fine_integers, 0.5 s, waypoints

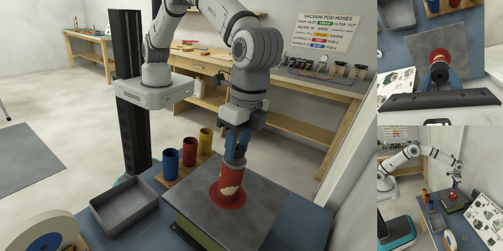R 656 -333 269, 0 0 -100, 20 98 0, 39. Base. Camera 791 -710 549, -51 70 -50, 79 61 5
65616,-33279,26885,3141,31213,20,3947,0,0,0

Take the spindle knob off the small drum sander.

65627,-33275,27031,-11287,29211,-84,73,1,0,1
